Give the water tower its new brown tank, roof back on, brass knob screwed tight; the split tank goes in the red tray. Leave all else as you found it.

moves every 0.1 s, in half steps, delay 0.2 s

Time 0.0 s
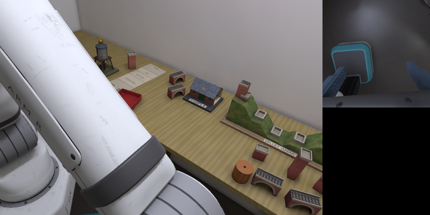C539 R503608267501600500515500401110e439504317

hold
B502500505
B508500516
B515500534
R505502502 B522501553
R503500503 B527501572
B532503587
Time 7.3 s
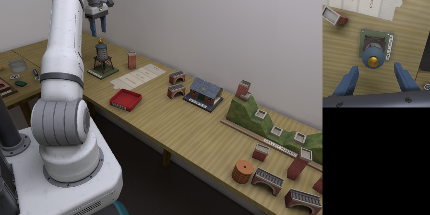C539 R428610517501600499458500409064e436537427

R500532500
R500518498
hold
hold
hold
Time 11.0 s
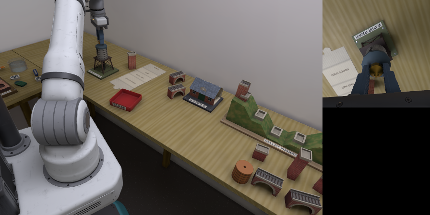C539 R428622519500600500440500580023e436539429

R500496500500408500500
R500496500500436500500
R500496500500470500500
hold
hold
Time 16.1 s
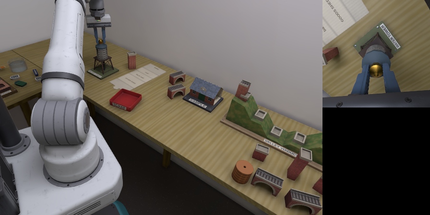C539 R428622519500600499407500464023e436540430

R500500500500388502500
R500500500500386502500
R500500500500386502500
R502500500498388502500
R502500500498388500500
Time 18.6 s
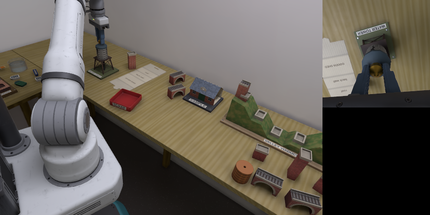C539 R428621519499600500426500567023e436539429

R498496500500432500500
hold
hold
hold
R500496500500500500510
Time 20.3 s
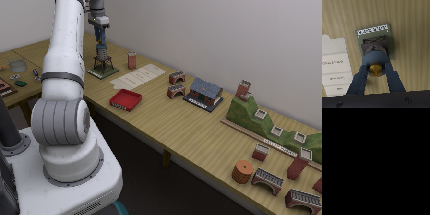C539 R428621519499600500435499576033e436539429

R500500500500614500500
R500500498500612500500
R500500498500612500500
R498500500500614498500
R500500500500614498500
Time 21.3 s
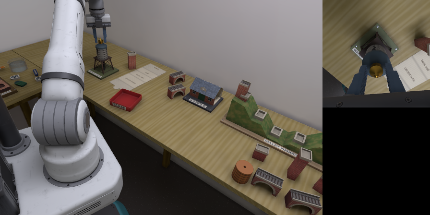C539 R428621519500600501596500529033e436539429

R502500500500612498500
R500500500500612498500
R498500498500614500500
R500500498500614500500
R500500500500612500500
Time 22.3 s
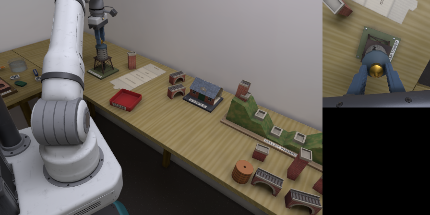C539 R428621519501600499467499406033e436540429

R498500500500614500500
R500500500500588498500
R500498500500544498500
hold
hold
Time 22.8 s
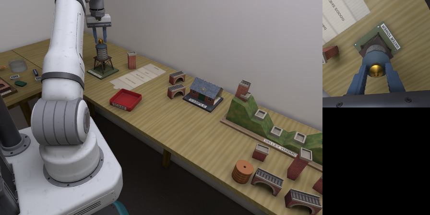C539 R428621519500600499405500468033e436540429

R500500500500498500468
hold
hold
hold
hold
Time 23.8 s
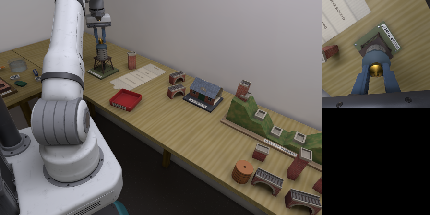C539 R428621519500600500410500457023e436540429

R502500500498386502500
R502498500498386502500
R502498500500388502500
R502498500500388502500
R502498500500388500500
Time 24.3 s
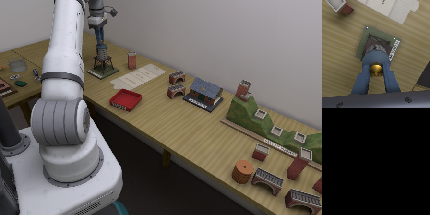C539 R428621519501600500480500402023e436540429

R502498500500386500500
R502498502500386500500
R502498502500386500500
R502498502500388500500
R502498502500388500500
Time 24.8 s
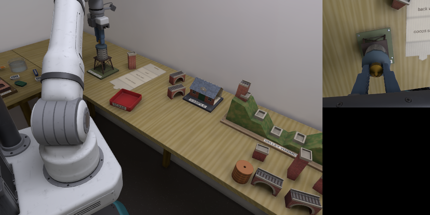C539 R428621519501600501581500442023e436539429

R500498502500386500500
R500498502500386500500
R500498502500386500500
R500498502500388500500
R498498502498388502500
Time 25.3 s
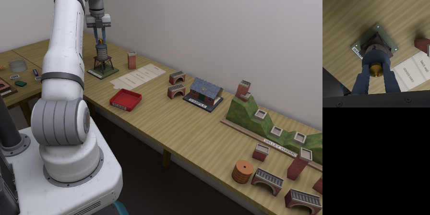C539 R428621519500600501591499541023e436539428

R498498502498386502500
R498496502500386502500
R498496502500386502500
R498496502500388502500
R498496502500388502500
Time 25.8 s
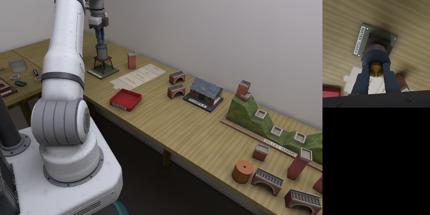C539 R428621519500600500510500599023e436539429

R498496500500386502500
R498496500500386502500
R498496500500388502500
R498496500500388502500
R498496500500412502500
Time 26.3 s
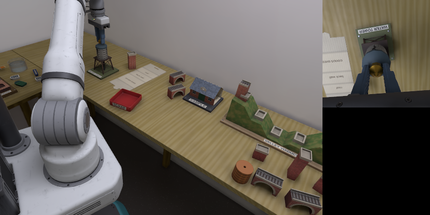C539 R428621519500600500426500567023e436539429

R498496500500456500500
R500496498500488500500
hold
hold
R500496498500500500510
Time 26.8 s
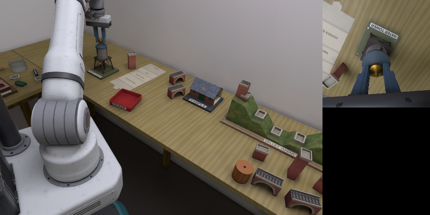C539 R428621519500600500401500512023e436539429

R500496498500500500509
hold
R500500500
R500502502500526500500
R500500500500570500500
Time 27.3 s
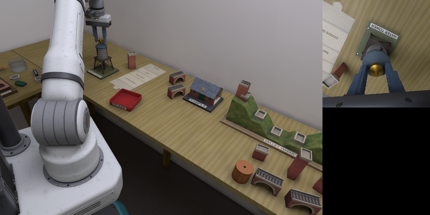C539 R428621519500600500401500512032e436539429

R500500500500600500500
R500500500500610500500
R500500500500612500500
R500500500500614498500
R500500500500614498500
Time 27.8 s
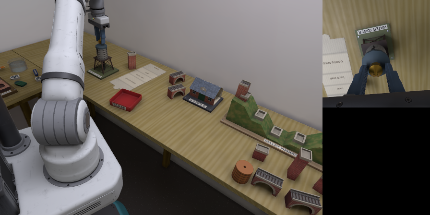C539 R428621519499600500435499576032e437539429

R498500500500612500500
R500500498500612500500
R500500498500614500500
R500500500500614500500
R500498500500614500500
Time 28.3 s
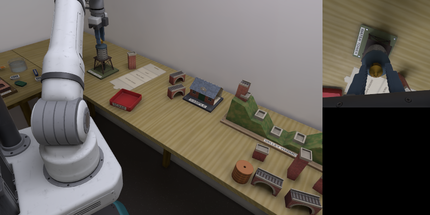C539 R428621519499600501523500597032e436539429

R500500500500612498500
R500500500500612498500
R500500500500614500500
R502500500500614500500
R500500500500612500500
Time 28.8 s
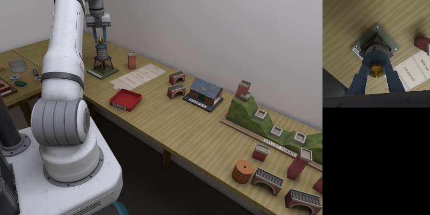C539 R428621519501600501598499518032e436539429

R500500500500612500500
R500500498500614500500
R500500498500614498500
R500500500500612498500
R500500500500612500500
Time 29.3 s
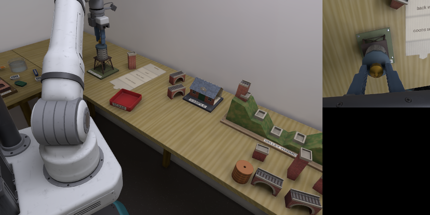C539 R428621519500600500565500424032e436539429

R500498500500614500500
R500498500500614500500
R498500500500612498500
R500500500500612498500
R500500500502614498500
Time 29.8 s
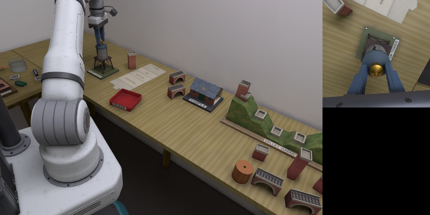C539 R428621519500600499467499406032e436540429

R500500500502614500500
R500500500500588500500
R500500500500544500500
hold
hold
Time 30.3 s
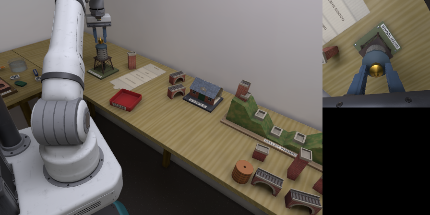C539 R428621519500600499405499468032e436540429

R500498500500498500468
hold
hold
hold
hold
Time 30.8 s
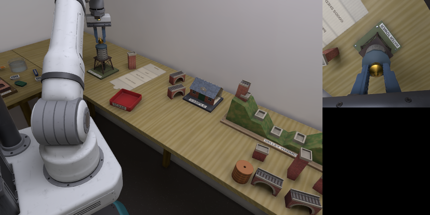C539 R428621519500600499405499469024e436540429

hold
R500500500500476500500
R500500500500432500500
R500500500500400500500
R500500500500388500500
R500500500500386500500
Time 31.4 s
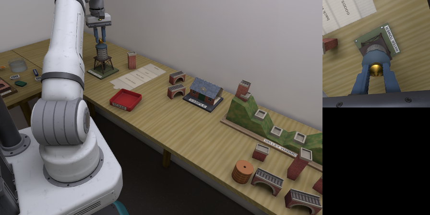C539 R428621519500600499414500449023e436540429

R502500500500388502500
R502500500498388502500
R502500500500386500500
R502498500500386500500
R502498500498388500500
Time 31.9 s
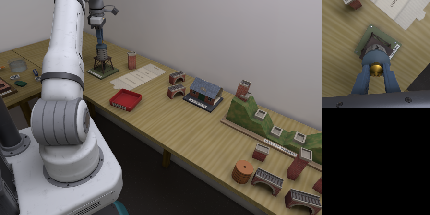C539 R428621519500600500511500401023e436539429

R502498502500388500500
R502498502500386500500
R502498502500386500500
R500498502500386500500
R500498502500388500500
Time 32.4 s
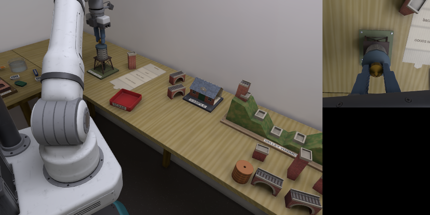C539 R428621519501600501592500460023e436539429

R500498502500388502500
R500498502500386502500
R500498502500386500500
R500498502500386500500
R498498502500388502500
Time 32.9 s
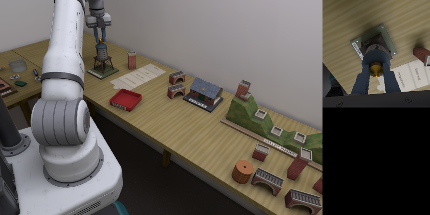C539 R428621519500600501586499550023e436539429

R498498502500388502500
R498498502500386502500
R498498502498386500500
R498498500498388500500
R498496500500388502500
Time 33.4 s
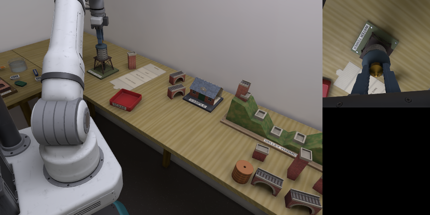C539 R428621519500600501489499599023e436539429

R498496500500386502500
R498496500500386502500
R498496500500386502500
R498496500500412502500
R500496500500456500500
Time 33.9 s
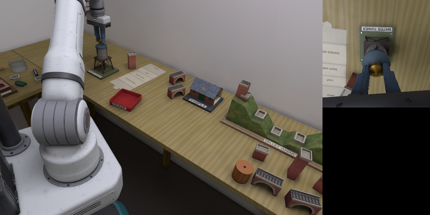C539 R428621519500600500409500541023e436539429

hold
hold
R500496500500502500510
R500496500500500500509
hold
hold
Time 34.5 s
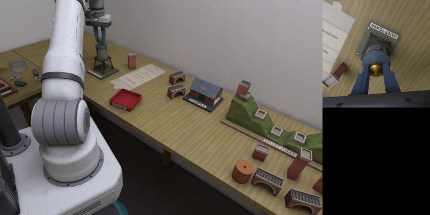C539 R428621519500600500401500512023e436539429

R500502498500508500500
R500502500500546500500
R500500500500586500500
R500500500500606500500
R500500500500610500500
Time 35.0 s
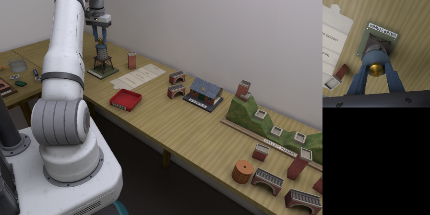C539 R428620519500600500403500525032e436539429

R500500498500612500500
R500500498500614500500
R500500500500614500500
R500500500500612498500
R500500500500612498500
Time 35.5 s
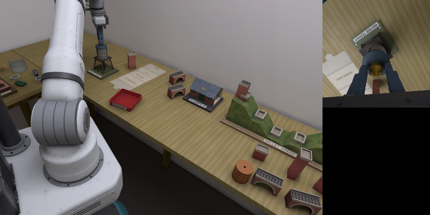C539 R428620519499600501470499595032e437539429

R498500500500614500500
R500500500500614500500
R500500500500614500500
R500500500500612500500
R500500500500612500500
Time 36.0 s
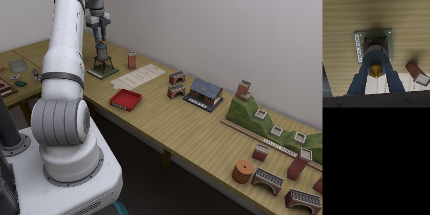C539 R428621519500600501560499580032e436539429

R500500500500614500500
R500500498500614500500
R500500498500612500500
R500500500500612498500
R500500500500614498500
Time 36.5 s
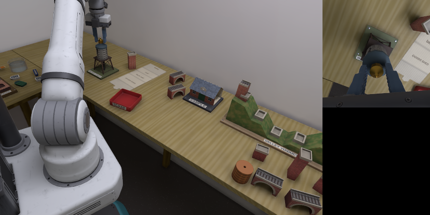C539 R428621519500600501599500488032e436539429

R500500500500614500500
R502500500500612500500
R502500500500612500500
R500500500500614500500
R498500500500614500500
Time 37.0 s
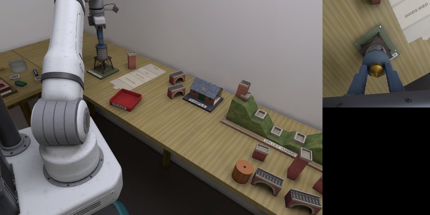C539 R428621519501600500530499405032e436539429

R500500500500612498500
R500500500500604498500
R500500500500566500500
hold
hold
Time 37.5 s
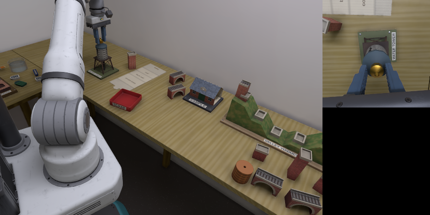C539 R428621519500600499435499424032e436540429

R498500498500500500468
hold
hold
hold
hold
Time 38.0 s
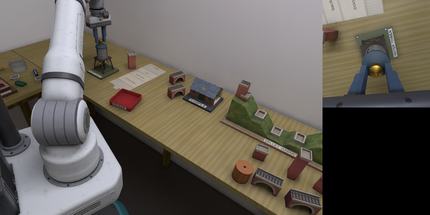C539 R428621519500600499427499432026e436540429

hold
R500498500500494500500
R500498500500466500500
R500498500502434500500
R500498500502408500500
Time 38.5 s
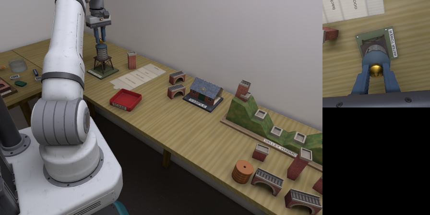C539 R428621519500600499430499429023e436540429

R500496500500394500500
R500496500500388500500
R500496500500386502500
R500496500500386502500
R500494500500388500500
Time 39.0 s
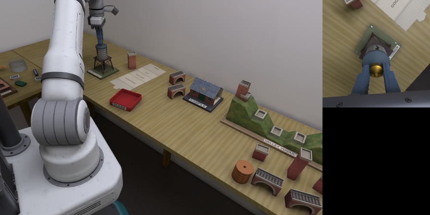C539 R428621519501600500513500401023e436539429

R500494502500388500500
R500494502500386502500
R500494502500386500500
R500492502500388500500
R500492502500388500500
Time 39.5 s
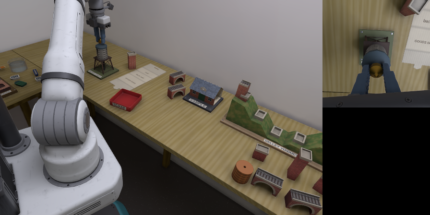C539 R428621519500600500592500462023e436539429

R500492502500388500500
R500492502500392502500
R500496500500404502500
R500500500500440500500
hold
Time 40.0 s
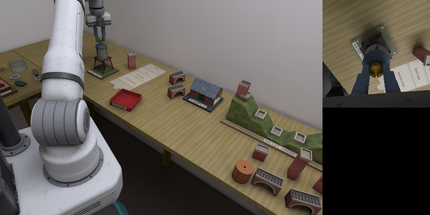C539 R428620519500600501586500550023e436539429

R500498500500496500500
hold
R500500500
R500496500500502500500
R498480498500512500500
R495462493500522500500
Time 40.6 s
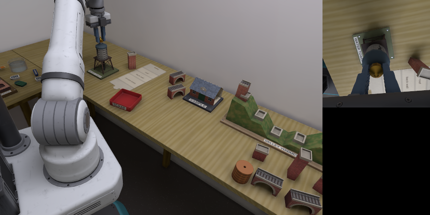C539 R428620519500600501570500572023e436539429

R480460482500530500500
R465476470500536500500
R452506457500538500500
R443532448500538500500
R443552448500540500500
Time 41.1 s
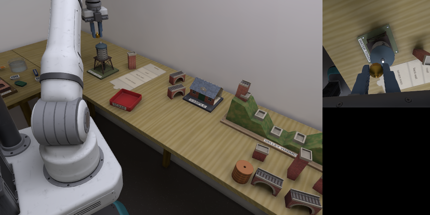C539 R425613516500600501582500558023e435534425

R446562453500540500500
R452570459500538500500
R458574462500538500500
R463580466500540500500
R469584471500540500500
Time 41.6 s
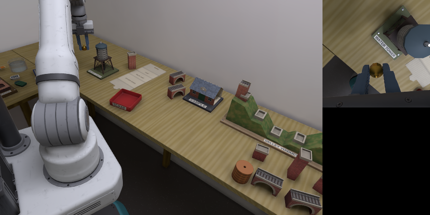C539 R411625504500600501597499525023e428530419

R474588477500538500500
R480588482500536500500
R489578489500530500500
R496564496500524500500
R498546498
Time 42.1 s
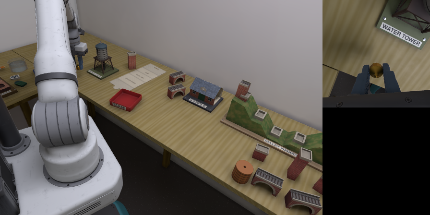C539 R402648496501600501599499489023e422536424

R498532498500504500500
R500520500
R502514500
hold
hold
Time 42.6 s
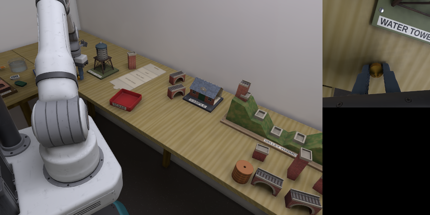C539 R401662495501600500597499475023e420542428

R500502500500500500513
hold
hold
hold
R498498500
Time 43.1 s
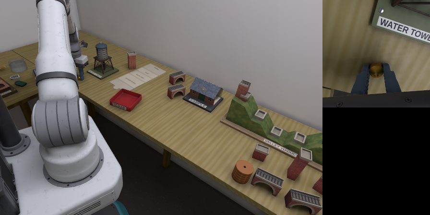C539 R401663495500600501597500475024e420542428

R498480500
R500454500500500500540
R502424500500498500500
R506406505500494500500
R511398511500490500500
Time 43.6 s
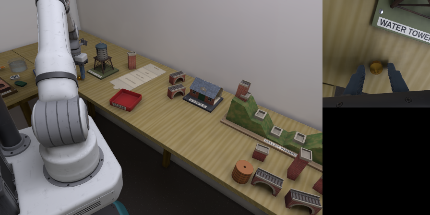C539 R401658495501600500597500475045e421540426

R520398518500488500500
R530402525500486500500
R537410534500484500500
R546420543498484500500
R555430550498486500500
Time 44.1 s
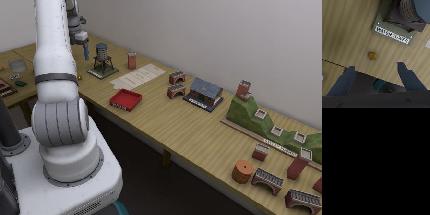C539 R405632499500600501599500484076e426529419

R565450557500486500500
R568470561500484500500
R561500556500484500500
R550526545500484500500
R530544525500484500500
